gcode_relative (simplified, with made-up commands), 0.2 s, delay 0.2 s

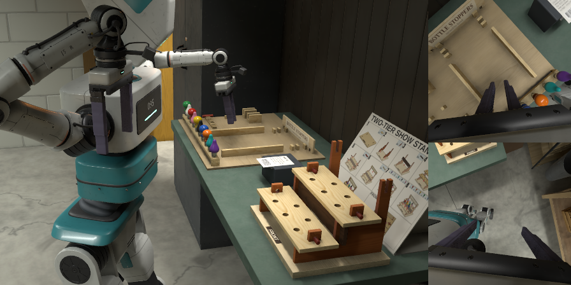R 179 -320 371, 0 0 -100, 0 -100 0, 128. L 281 583 118, 21 -3 -98, -9 -100 1, 26. Base. Camera 626 -1301 786, -20 91 -37, 97 22 2

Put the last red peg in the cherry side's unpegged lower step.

T2 G91 G1 X-29.8 Y39.3 Z-5.3 A-0.3 B-0.2 C4.9 S25.8
